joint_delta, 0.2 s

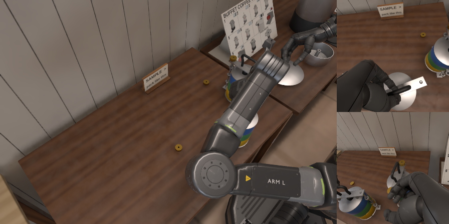R joints 68 74 -42 135 96 -60 78, 359 -139 271, -17 74 -65, 98 7 -17, 20, tips 15 29 124, 21 65 125, 4 64 125, -12 65 121, -27 68 110. L joints 104 46 -74 125 93 -93 111, 370 98 243, -27 -43 -86, -83 -34 43, 0, tips 15 -36 124, 16 -55 126, 7 -45 65, -10 -42 58, -22 -41 52. Torso joints 249. Base. Camera 181 647 883, 43 -40 -81, -70 -72 -1

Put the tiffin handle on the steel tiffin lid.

R500500500500500500500501t500500500i500501500m500500500r500500500l500500500 L494503496510486506504501t500494498i501508497m500500500r501500500l500500500 B500500500
